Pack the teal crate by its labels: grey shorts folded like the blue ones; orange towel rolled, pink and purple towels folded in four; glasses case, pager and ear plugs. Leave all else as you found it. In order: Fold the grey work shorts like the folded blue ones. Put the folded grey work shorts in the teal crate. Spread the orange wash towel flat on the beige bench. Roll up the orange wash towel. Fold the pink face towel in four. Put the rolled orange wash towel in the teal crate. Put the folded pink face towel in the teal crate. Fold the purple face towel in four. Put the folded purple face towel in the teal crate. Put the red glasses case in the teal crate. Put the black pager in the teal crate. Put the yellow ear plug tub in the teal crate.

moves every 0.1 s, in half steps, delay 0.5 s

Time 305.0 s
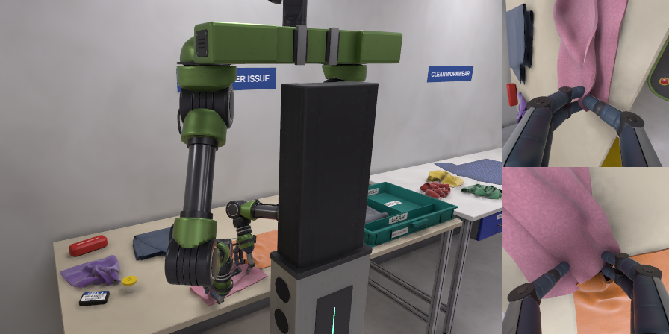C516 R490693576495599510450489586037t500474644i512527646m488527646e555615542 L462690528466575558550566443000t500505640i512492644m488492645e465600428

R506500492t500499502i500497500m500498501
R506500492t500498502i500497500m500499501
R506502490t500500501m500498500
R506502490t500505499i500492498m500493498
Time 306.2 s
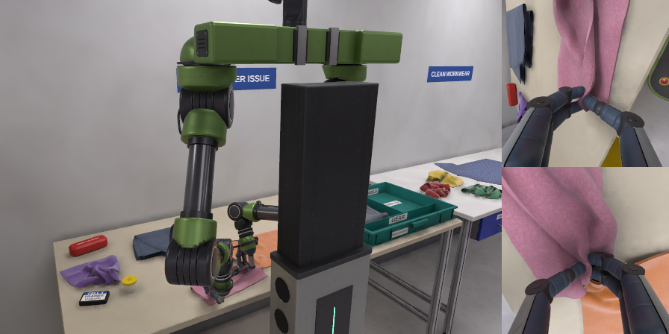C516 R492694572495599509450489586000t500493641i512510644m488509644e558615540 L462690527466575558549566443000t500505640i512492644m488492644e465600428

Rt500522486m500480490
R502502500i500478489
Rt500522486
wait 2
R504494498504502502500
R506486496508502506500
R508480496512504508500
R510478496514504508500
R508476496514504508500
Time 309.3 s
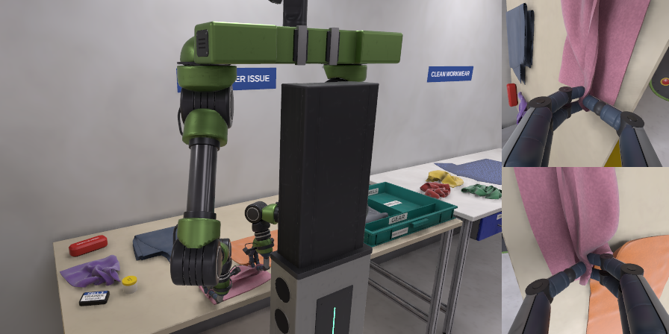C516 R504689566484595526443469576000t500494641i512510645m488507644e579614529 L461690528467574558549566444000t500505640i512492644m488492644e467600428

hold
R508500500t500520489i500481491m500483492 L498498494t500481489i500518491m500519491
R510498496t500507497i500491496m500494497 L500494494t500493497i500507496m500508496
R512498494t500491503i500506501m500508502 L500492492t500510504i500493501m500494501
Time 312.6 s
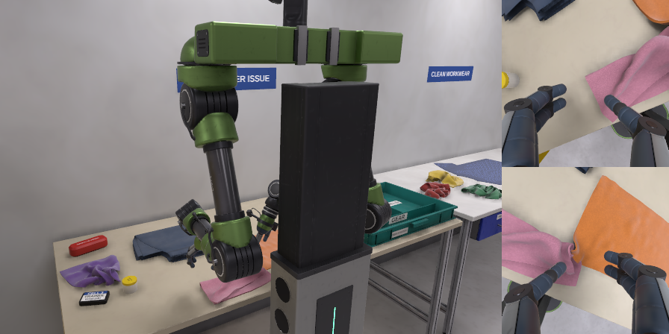C516 R505666574480591535544477587055t500463645i512535646m488535647e590610515 L455669539481593532597522495055t500537646i512464646m488464647e488607445

B504479500
L506498504 B505467500
B506457500
B508449500
B509444500
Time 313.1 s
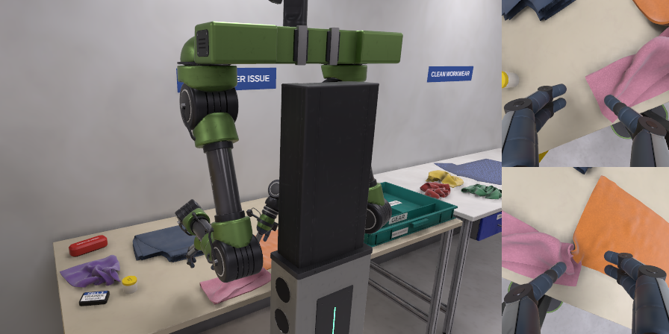C516 R505666574480591535544476586055t500463645i512535646m488535647e592610516 L455669539481593533598522496055t500537646i512464646m488464647e489607446

B510440500
B510439500
B509440500
B509443500
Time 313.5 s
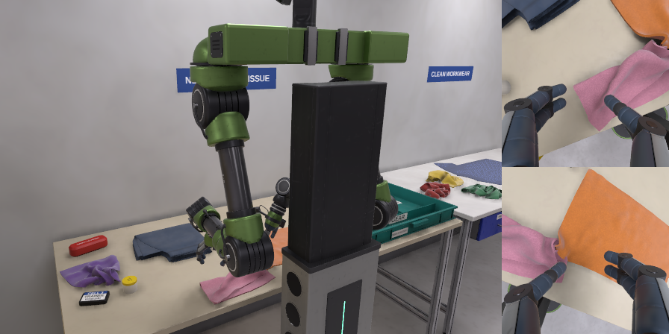C516 R518666584480591535544476586055t500463645i512535646m488535647e606610527 L467669549481593533597522495055t500537646i512464646m488464647e503607458

B508448500
B507455500
B506463500
B504474500
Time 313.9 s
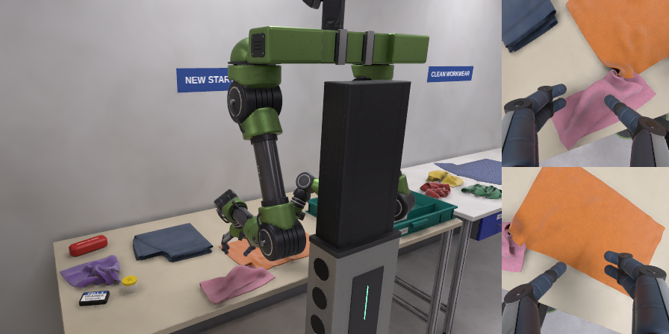C516 R536666600480591535544477587055t500463645i512535646m488535647e622610540 L486669565481593532597522495055t500537646i512464646m488464647e519607471

B502485500
hold
hold
hold
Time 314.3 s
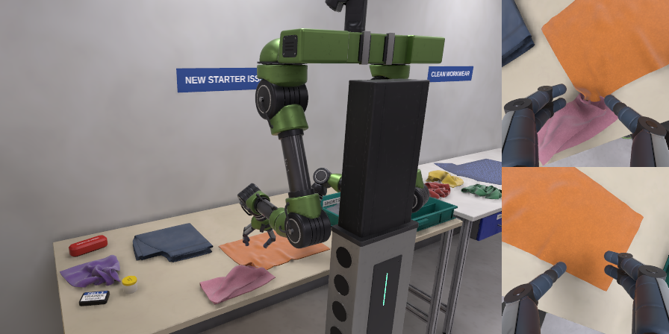C516 R557666616479591535544477587055t500463645i512535646m488535647e643610558 L506668581480593532597522495055t500537646i512464646m488464647e540607488

hold
hold
hold
R497504538492512500500 L527502519496492496500
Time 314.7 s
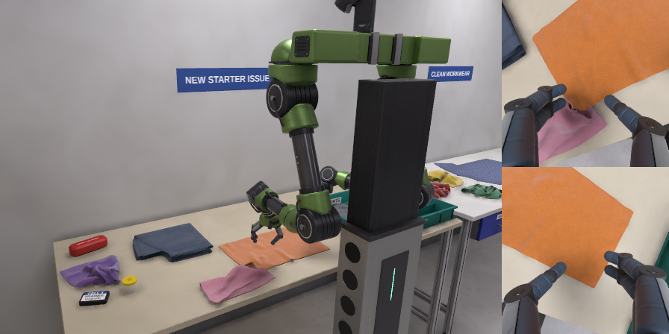C516 R561666620479591535544477587055t500463645i512535646m488535647e646610560 L510669584480593532597522495055t500537646i512464646m488464647e543607491

R490506572484522499500 L549504534494482490500
R483508599480532499500 L567506546490476486500
R482510611478536499500 L572506550491472484500
R482510615476536499500 L578506553491472482500
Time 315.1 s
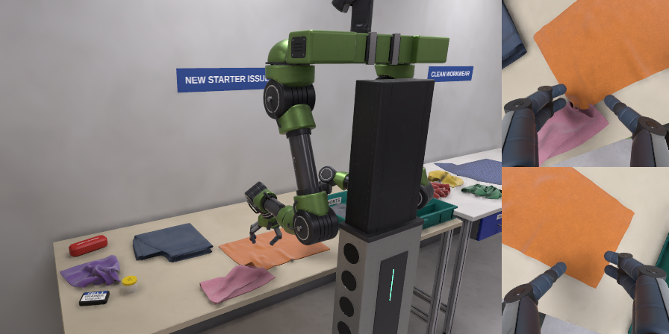C516 R560666619480591535544477587055t500463645i512535646m488535647e646610560 L510669584481593533597522495055t500537646i512464646m488464647e543607490

R484510618476538499500t500501500i500499500m500499500 L580506553491472482500t500499500i500501500m500501500
R486510616476536499500 L582506553491472482500
R486510610476536497500 L582506553491472484500
R489512586480530497500 L586508557490474486500
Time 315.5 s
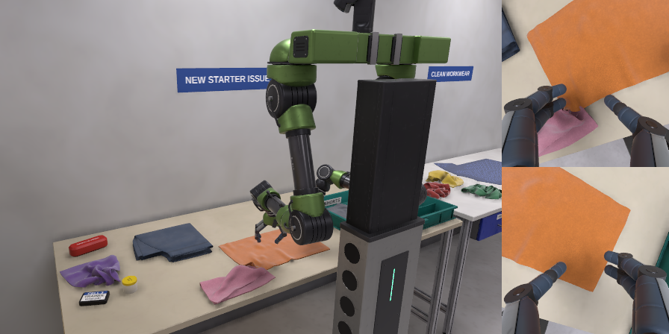C516 R559667630483594530554483582055t500463645i512535646m488535647e634613566 L517669589482595527598517504055t500537646i512464646m488464647e535609492

R492514558486522496500 L590512563490478488500
R493516536488516496500 L594514567490480488500
R495518526490514496500 L598516567490480490500
R495518524490512496500 L598516567490480490500
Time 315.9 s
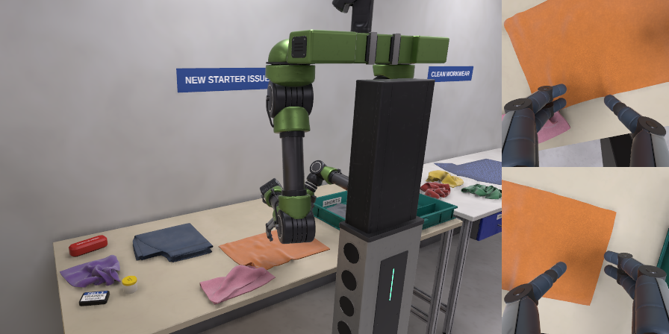C516 R556669646488597521569493572054t500464645i512535646m488535647e624615576 L528670597487597520598510517055t500536646i512465646m488465647e528611497

R495520522490512494500t500501500m500499500 L598516567490480490500t500499500m500501500
R493520524490512494500 L598516569490480490500i500501500
R493520522490512494500 L596516569490480490500
R493518524490512496500 L596516569490480490500
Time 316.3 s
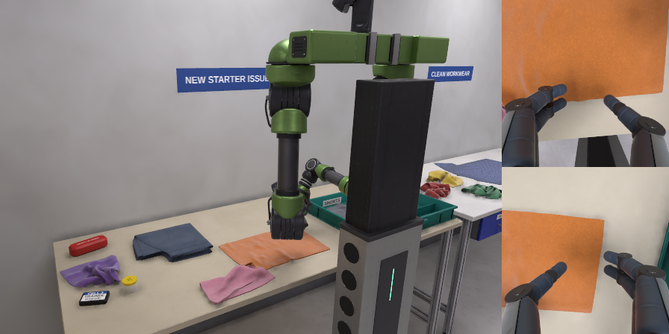C516 R555672658493599512578498562054t500464645i512535647m488535647e616615588 L542673607491599513595505530054t500536646i512465646m488465647e524614508

R495518522490512496500 L592514565492482490500
R498512514 L567510546494488494500
R500506506496506498500 L537504523
hold
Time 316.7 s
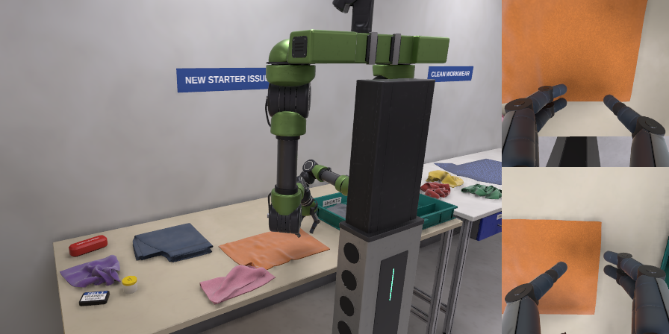C516 R554675662497600506582499557053t500464645i512535647m488534647e613614593 L558676618495600506591502541053t500535646i512465646m488465647e525616523

hold
R498498496500500500500
L500498498
R502514500 L502514500
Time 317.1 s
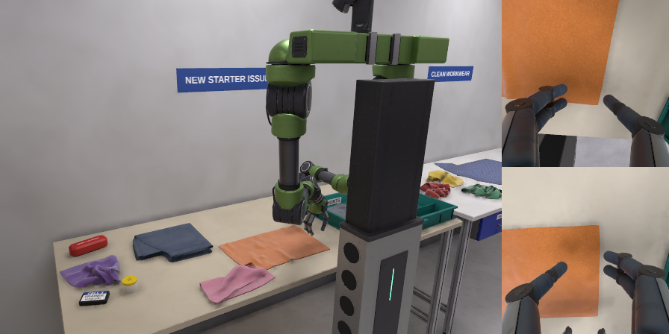C516 R553678666499600501586500552053t500465645i512535647m488534647e610613599 L573678628499600500587501550053t500535646i512466646m488466647e530615538

R510538500498500504500 L506538500498500502500
R516562501496500506500 L512562498496500506500
R520574501496500508500 L514576496496500508500
R518572501 L512572498
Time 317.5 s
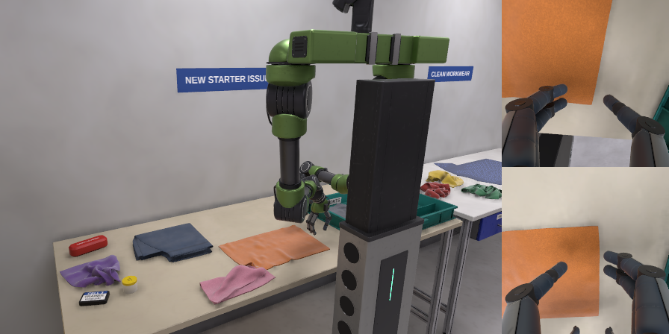C516 R553679666500600500586500550053t500465645i512535647m488534647e610613599 L574678629500600500586501550053t500535646i512466646m488466647e531614539

R514560500498500504500 L508560498
R506542498t500503500i500498500m500498500 L504542498500500502500t500497500i500502500m500502500
R498524496500500502500t500512498i500491499m500491499 L498524494t500488498i500509499m500509499
R494510494t500505500i500495500m500495500 L494510492t500495500i500505500m500505500
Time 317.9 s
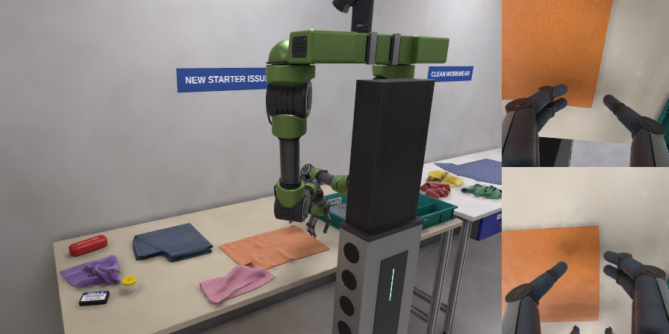C516 R554684666498600499586502551053t500465645i512535647m488534647e610613600 L575683629499600498586502550053t500535646i512466646m488466647e531614541

R492506492i500496500m500496500 L490504492t500499500i500501500m500501500
R492506492t500502501i500496501m500496501 L490504492t500490498i500508499m500509499
R490506492 L488504492t500476492i500518496m500519495
R490506490t500505500i500496500 L488504492t500466484i500526491m500527490
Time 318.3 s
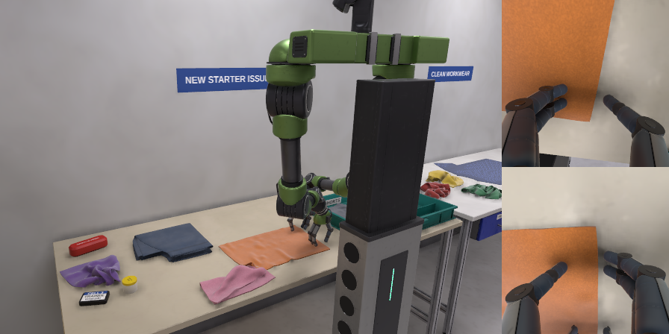C516 R556694666496600497586505551052t500465645i512534647m488534647e610612603 L577694630496600497586505550052t500535646i512466646m488466647e533613545

R490506490t500504500i500495500m500495500 L490502494t500473486i500524491m500524491
R490506490t500505500i500495500m500495500 L492500494t500485494i500516495m500516495
R490506490t500504500i500495500 L492498494t500492499i500510498m500510498
R490506490t500505500i500496500m500489500 L492498494t500487495i500514496m500514496
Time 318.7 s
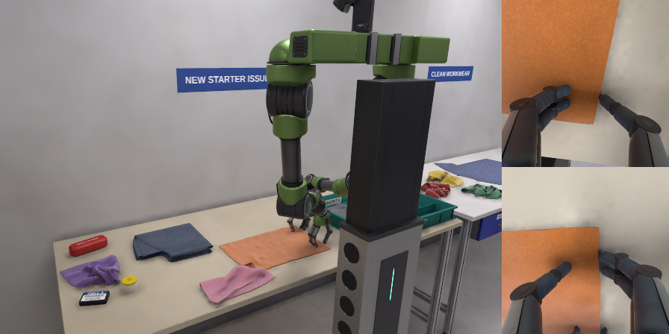C516 R556694666496600498586505551040t500472645i512529646m488529646e609612603 L576695629495600497586505550033t500524644i512474646m488474646e533613544

R490506490t500504500i500496500 L490500492t500487494
R492506490t500504500i500491500m500489500 L490500492t500483491i500517492m500517492
R492506490t500504500i500496500m500496500 L490500492i500517493m500517493
R492504490i500496501m500496501 L492500494t500485492i500516493m500515493
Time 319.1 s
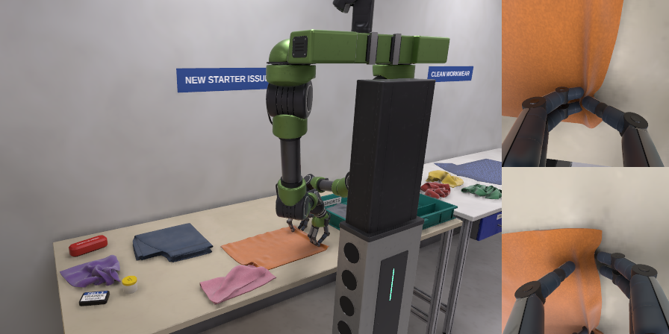C516 R554695665496600498586505551030t500478645i512524646m488526646e609612603 L574695628495600497586505550000t500505637i512490642m488490642e532614543

Rt500501501i500496501 Lt500486493i500515494m500515494
Rt500510496i500491497m500491497 Lt500487494i500514494m500514494
Rt500521489i500482492m500482492 Lt500488495i500512495m500512495
Rt500530482i500476488m500474487 Lt500482490i500518492m500518492
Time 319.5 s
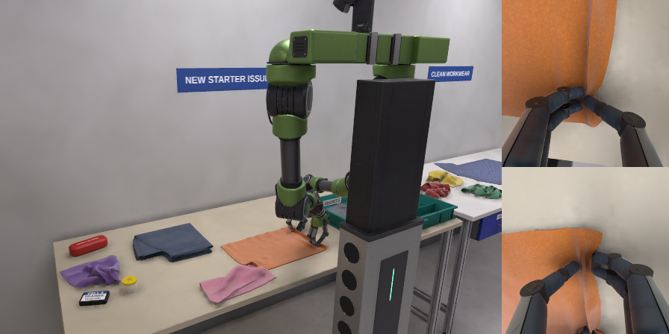C516 R553695665495600498586505551016t500484645i512518646m488516646e609612602 L573695627495600497586505550000t500504639i512490643m488491643e532614542

Lt500480488i500520490m500520490
Rt500524485 Lt500480488
Li500520490
Lt500479488
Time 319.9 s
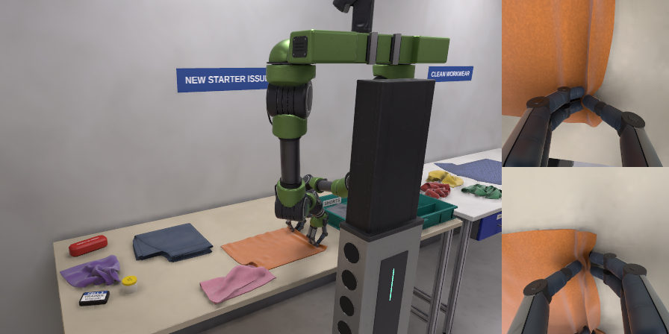C516 R552695664495600497586506551008t500488644i512513646m488513646e609612602 L573695627495600497586505550000t500505640i512490644m488491644e531614542

hold
Lm500520490
hold
R500500498500500498500 L498500496
R496492496504500494500 L494492494504500494500t500479487i500521489
R492480492506500488500 L490480492506500488500
R488470490511500484500 L488472490509500484500m500521489
R484464487511500480500 L486466488511500480500
R480464485513500478500 L480466487513500478500
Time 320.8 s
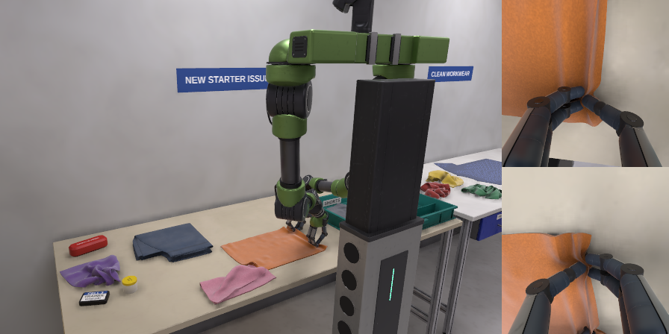C516 R552695664495600497586506551000t500493642i512508643m488509644e609612602 L572695627495600497586505550000t500504640i512490644m488491644e531614542

R477466483515500476500 L477468483515500476500
R473470483517500475500 L473470483517500475500
R471474481517500475500 L471474481517500475500
R467482479517500475500 L469484479517500475500
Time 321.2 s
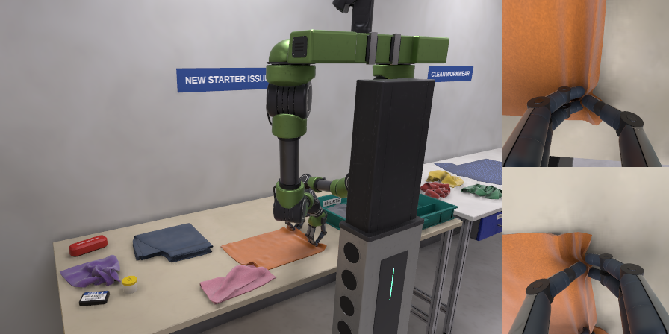C516 R551693663500600500586500551000t500493642i512508643m488509644e609613601 L571693626500600500586500551000t500504640i512490644m488491645e530615538

R463490477515500474500 L465492477515500472500
R461496477515500472500 L463498475515500472500
R461500477515500474500 L463502475515500472500
R465508479515500474500 L465510477515500476500
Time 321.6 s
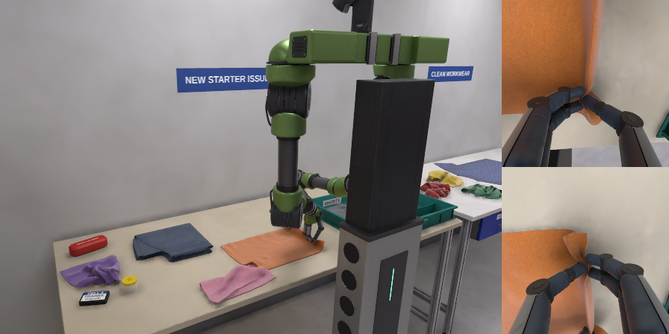C516 R547687661515599509585483550000t500493641i512509644m488509644e606613598 L568687624515599508585483550000t500504640i512491644m488491644e526616527

R471514481515500476500 L469516479515500476500
R475518481515500478500 L473520483515500478500
R477518483513500480500 L476520485513498480500
R482512487 L484514489508498486500
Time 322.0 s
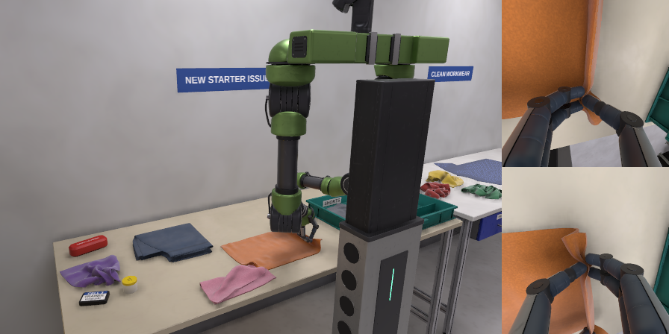C516 R543686658527595516582468548000t500494641i512509644m488509645e603612598 L563685621528595516582468548000t500504640i512491644m488491644e525615521

hold
R496502496502500498500
hold
hold
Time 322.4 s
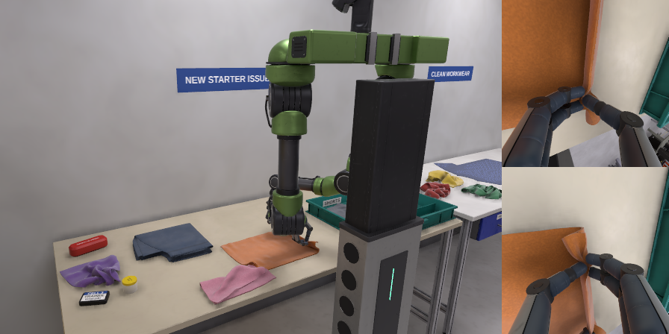C516 R537688655542588524576452544000t500494641i512509644m488509645e594610600 L557688618542588524576452544000t500504641i512491644m488492644e526615516

hold
R498498498t500520489i500483492m500481491 L498500496t500481489i500518491m500518491
R494498496t500508496i500493497m500491496 L494500494t500494497i500508497m500508497
R492498494t500488503i500509502m500508501 L492500492t500513503i500491501m500491501
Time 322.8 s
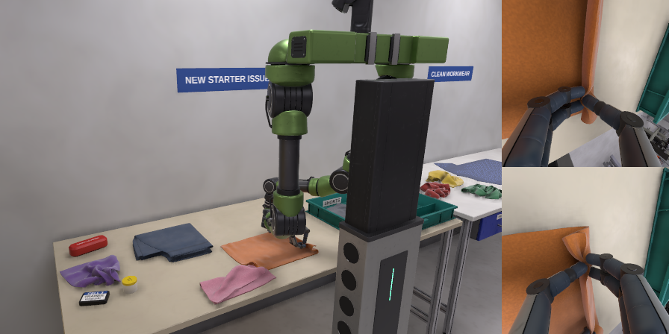C516 R535689654545585526573448543000t500494641i512509644m488509645e592609600 L556689617545585527573447543000t500504641i512491644m488492644e526615516

R492498492t500487504m500508501 L490498492t500514505i500492502m500491502
R492496492500500502500t500478504i500518502m500517501 L490496494t500524505i500482502m500481502
R492494492t500490502i500507501m500508501 L490492494500500504500t500510502i500493501m500492501
R490492492498500504500t500489501i500511501m500511501 L490490494498500504500t500511500i500489500m500489500
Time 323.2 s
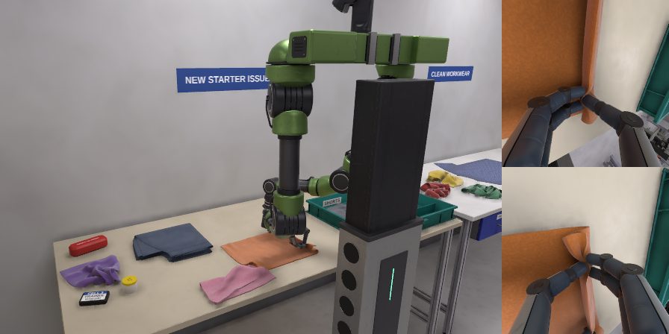C516 R535689654545585527573447543000t500494641i512509644m488510645e592609600 L555689617545585526573447543000t500505641i512491644m488491645e526615516

R492490494496500506500t500497500i500504500m500504500 L492488494496500508500t500503500i500496500m500497500
R494482496491500516500t500489500i500511500m500511500 L496482494491502516500t500510500i500489500m500489500
R500474498485500524500t500497500i500503500m500503500 L500476496485502524500t500504500i500496500m500496500
R502470498481500531500t500491500i500510500m500510500 L502470498481500531500t500510500i500489500m500489500
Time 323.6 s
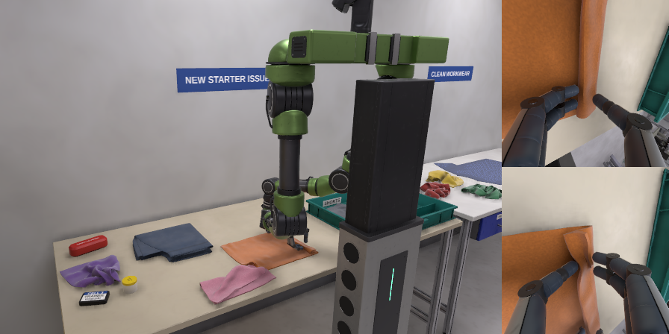C516 R533689653545585527574448543028t500477645i512522646m488521646e591609600 L554689616545585527573447543027t500523646i512479646m488479647e527615515

R504466500479500535500t500497500i500504500m500504500 L504466500481500533500t500503500i500496500m500496500
R504466500479500535500t500489500i500511500m500511500 L504464502481500535500t500510500i500489500m500489500
R504466500481500533500t500487500i500513500m500513500 L502466502481500533500t500513500i500487500m500487500
R502476500487500526500 L502476500485498526500
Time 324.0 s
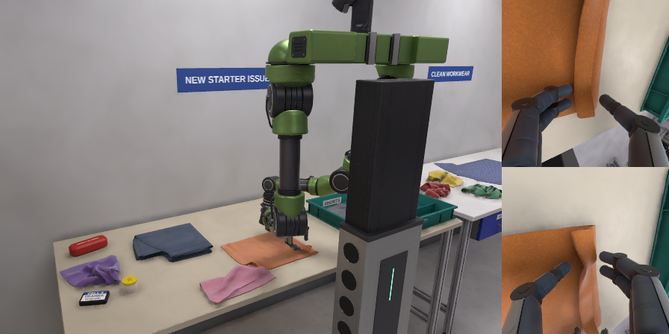C516 R532687652541588524576453545045t500468646i512530647m488530647e592609600 L552687615541588524576453545044t500531646i512470646m488470647e527615514

hold
hold
R500496498
hold
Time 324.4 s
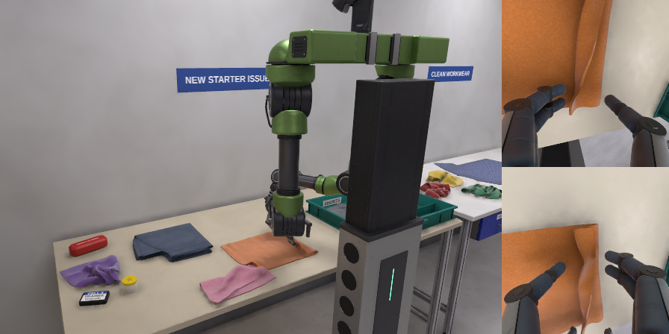C516 R532681652521597512584476549067t500457646i512541647m488541647e600612598 L552681615521597512584476549066t500542646i512459647m488459647e525615515

hold
hold
R510512504496500506500t500503500i500497500m500497500 L510510504496500506500t500499500i500501500m500501500
R518522509492500514500t500507500i500495500m500495500 L518522509492500514500t500495500i500504500m500504500
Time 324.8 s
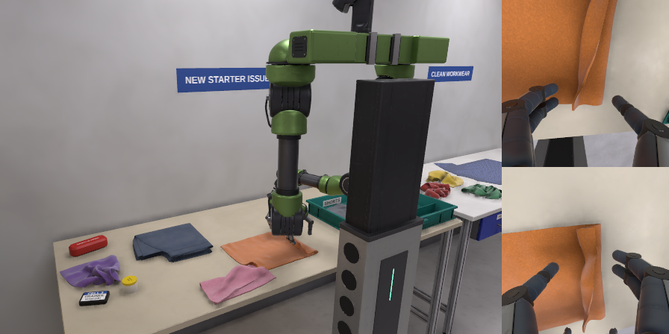C516 R532680652514599509585483550079t500452646i512547647m488547647e602612597 L552680615515599508585483550079t500549646i512453646m488453647e525615516

R526532513487500520500t500502500i500497500m500497500 L526530513489500520500t500497500i500503500m500503500
R528534515485500524500t500504500i500495500m500495500 L530534515487500522500t500492500i500507500m500506500
R528536515485500524500t500505500i500495500m500495500 L529534517487500522500t500499500i500502500m500502500
R528536513487500524500t500505500i500495500m500495500 L528536515489500522500t500492499i500506500m500506500
R518536509t500505500i500495500m500495500 L520536509491500516500t500500499i500501500m500501500
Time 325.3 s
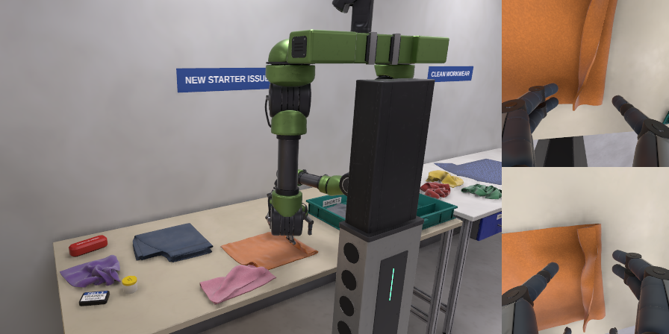C516 R532681652513599508585485550076t500453646i512546647m488546647e603612598 L553681615513599507585485550078t500548646i512453646m488453647e525615518

R510536502t500505500i500495500m500495500 L510534502t500499500
R502534500t500505500i500495500m500495500 L502534498i500501500m500501500
R500532496t500505500i500495500m500495500 L498532496t500497501i500504500m500504500
R496522496502500496500t500505500i500495500m500495500 L496522496504500496500t500493500i500505500m500505500
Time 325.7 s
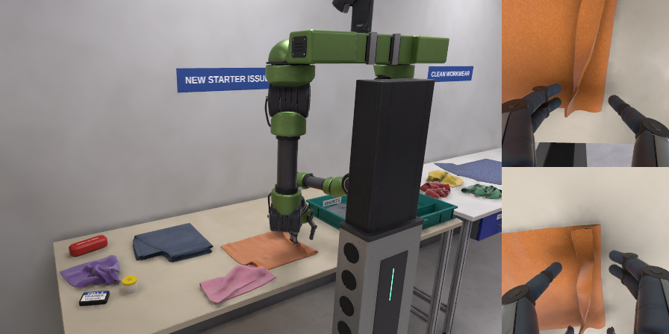C516 R536686654501600500586499551065t500459646i512541647m488541647e606613599 L557686617502600500586499551068t500543646i512458646m488457647e525616526

R494508494504500492500t500509498i500493499m500493499 L494510496506500492500t500497500i500503500m500503500
R492498494508500486500t500520495i500485497m500485497 L492500494508500488500t500494499i500505500m500505500
R492494494511500482500t500523493i500482496m500482496 L492496494509500484500t500483496i500514498m500514498
R492494494513500478500t500528488i500477493m500477493 L492494492511500482500t500472491i500522495m500522495
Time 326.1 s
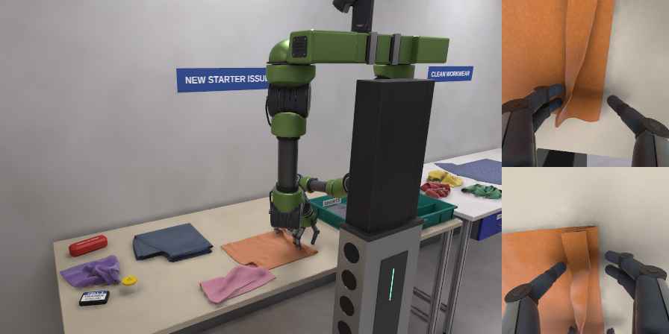C516 R538692655495600498586505551055t500464646i512536647m488536647e606612600 L558691618496600497586505551065t500541645i512460646m488459647e526615529

R492492494515500478500t500517494i500484496m500484496 L490494494511500482500t500471490i500524494m500525494
R490492494515500476500t500505500i500493499m500493499 L490494492513500480500t500483495i500517496m500517496
R490492494515500474500t500500503i500497501m500497501 L490492494515500476500t500495500i500508499m500508499
R490494494517500475500t500497503i500500501m500500501 L490494492515500474500t500502503i500502501m500501501
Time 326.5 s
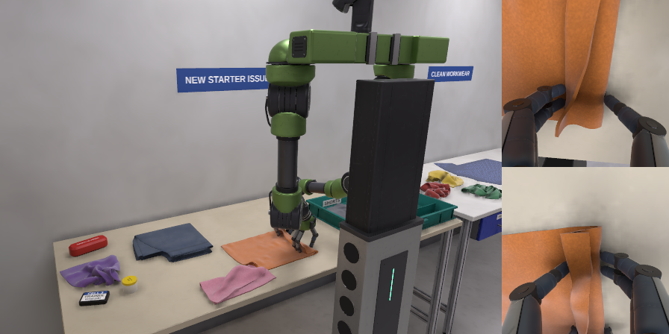C516 R537694655499600499586501551036t500474644i512527646m488527646e605612600 L558694618499600500586501551055t500536645i512464646m488464647e526616527

R490494492517500475500t500490504i500506502m500505502 L488494492515500474500t500510504i500495502m500494502
R492496492515500474500t500486504i500509502m500509502 L490494492515500476500t500515505i500490503m500489503
R492496494515500476500i500507502m500507502 L490496492515500478500i500491503m500491503
R492496494515500476500t500494502 L492496494515500478500t500507503i500495502
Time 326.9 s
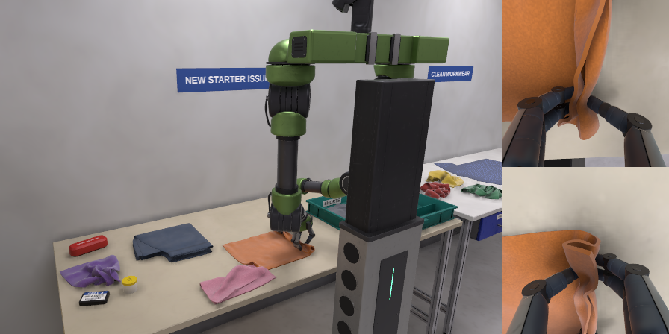C516 R536694654511599507585487550004t500492639i512513643m488513643e602612599 L556693617509599505586489551007t500509638i512485643m488486642e525616523

R494496494513500478500t500499501 L492498494513500478500t500501501i500499500m500499500
R492496494513500478500t500505499i500497499m500496499 L492498494513500478500t500493499i500506499m500505499
R494498494513500478500t500509497i500493498m500492498 L492498494513500478500t500486495i500511497m500511497
R496498496t500510496i500491497m500491497 L494498496t500483494i500513496m500513496
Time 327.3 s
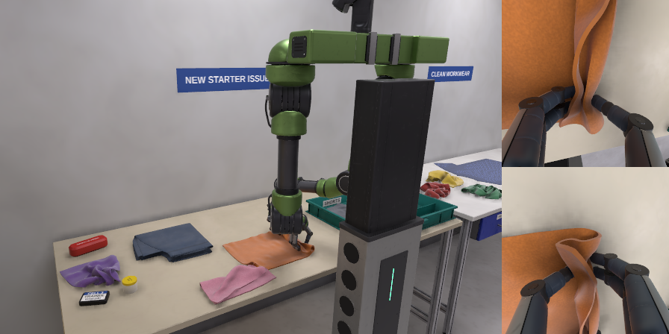C516 R534693653527595516582469548020t500481644i512518646m488518646e597611600 L555692616525596514583472549026t500522644i512479646m488479646e525615518

Rt500505499i500495499m500495499 Lt500490497i500509498m500508498
Rt500500501i500499500m500499500 Lt500498500i500503500m500503500
Rt500498502i500501501m500501501 Lt500502502i500501501m500500501
Rt500498501i500501501 Lt500503502i500500501m500499501
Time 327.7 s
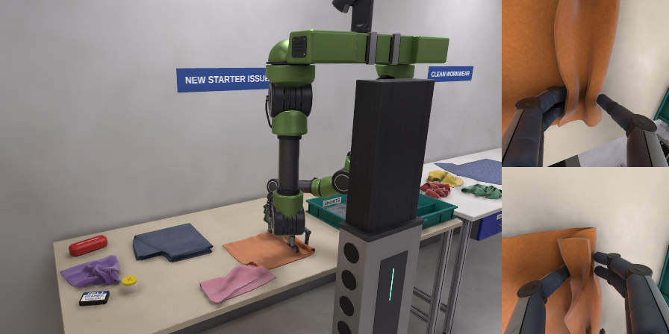C516 R534692653537590522578457546023t500480645i512520646m488520646e594610600 L554692615535592520579460546030t500524645i512477646m488477646e526615516

Rt500498501i500501501m500501501 Lt500503502m500499501
Rt500498501i500501501m500501501 Li500499500m500499501
Rt500498501i500501501m500501501 Lt500502501m500499501
L500498498
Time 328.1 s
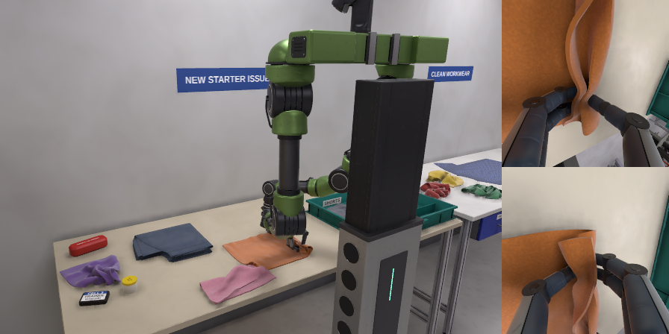C516 R533692653543587525575450544009t500487643i512513644m488513645e591609600 L553692615541588524576453545009t500512642i512486645m488487644e526615516

Li500499501
Lt500501501
L502500498m500499501
hold
Li500501500
Lm500501500
hold
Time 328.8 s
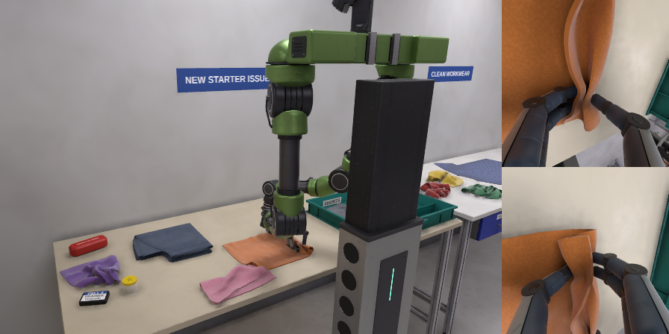C516 R533692653543587525575450544014t500484645i512515646m488515646e591609600 L553692615541588524576453545014t500516645i512485646m488485646e526615516

R500498498498500504500t500499500i500501500m500501500 L500498498498500502500
R496494496494500510500t500496500i500503500m500503500 L496496496496500508500t500503500i500497500m500497500
R494492494489500518500t500492500i500508500m500508500 L494494494492500514500t500507500i500492500m500493500
R494490494487500522500t500492500i500508500m500508500 L494492494491500518500t500508500i500492500m500492500
R488492492487500522500 L490492492489500518500i500494500
R480492487489500520500 L482494487489500518500
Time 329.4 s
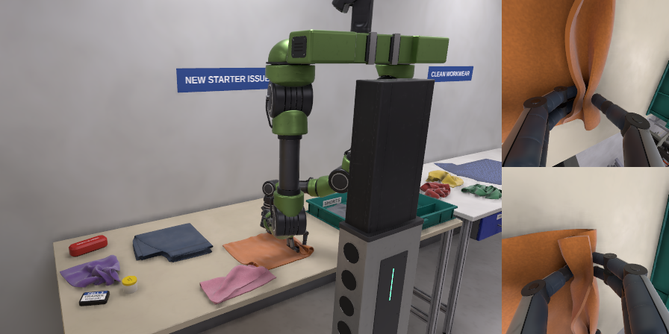C516 R533692653543587525575450544014t500484645i512515646m488515646e591609600 L553692615541588524576453545016t500517645i512485646m488484647e526615516

R473496481489500518500 L475494483489500520500t500501500
R469496479489500518500 L469496481489500520500t500499500
R469496479489500518500t500501500i500499500m500499500 L471498481489500520500t500499500
R471498481489500520500t500505499i500496499m500496499 L473500481487500520500
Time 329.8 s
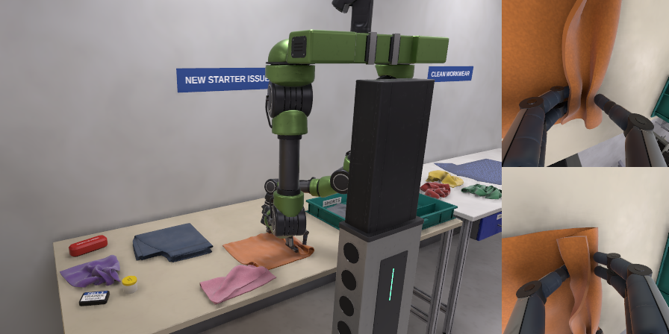C516 R532691652536591521578458546027t500477645i512521646m488521646e593610600 L552691614535591521579459546027t500523646i512479647m488479647e526615515

R475500483487500522500t500501500i500499500m500498500 L477500483487500522500i500501500m500501500
R477502483487500524500t500499501m500501501 L476500485487500522500
R476502485487500524500t500498501m500502501 L478502485487500522500
R477502483485500524500m500501500 L478502485487500522500
